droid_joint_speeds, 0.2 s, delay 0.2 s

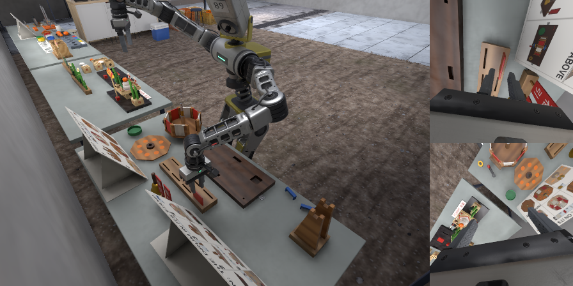R joints 127 26 -104 57 117 -110 52, 510 -209 472, 0 0 -100, 34 94 0, 110. L joints 96 69 -116 83 95 -70 -63, 444 451 111, 0 -1 -100, 97 25 0, 29. Torso joints 437. Base. Camera 623 1008 800, -33 -70 -63, -90 43 -1

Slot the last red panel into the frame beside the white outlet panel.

[0.00, 0.00, 0.00, 0.00, 0.00, 0.00, 0.00, 0.00, -0.01, 0.00, 0.00, -0.01, 0.00, 0.01, -0.01, 0.74, 0.000, 0.000, 0.000, 0.00]
